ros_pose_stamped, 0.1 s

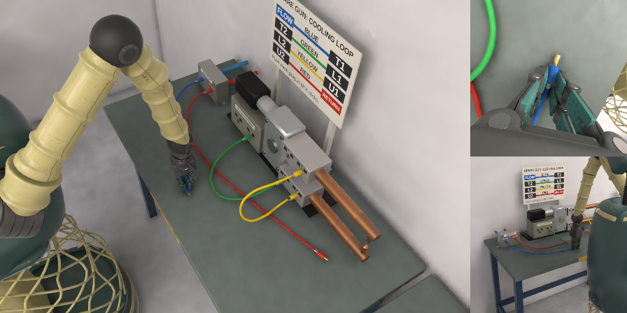R 571 -151 21, -1 0 -100, -99 14 1, 14. Camera 228 -1034 1321, 34 54 -78, 85 -52 1
pose: {position: {x: 0.5714, y: -0.1506, z: 0.0206}, orientation: {x: 0.654, y: -0.756, z: -0.003, w: 0.003}}
gripper: {position: 0.0144}

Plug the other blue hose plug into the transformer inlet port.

pose: {position: {x: 0.5721, y: -0.1500, z: 0.0324}, orientation: {x: 0.654, y: -0.756, z: -0.003, w: 0.003}}
gripper: {position: 0.0000}
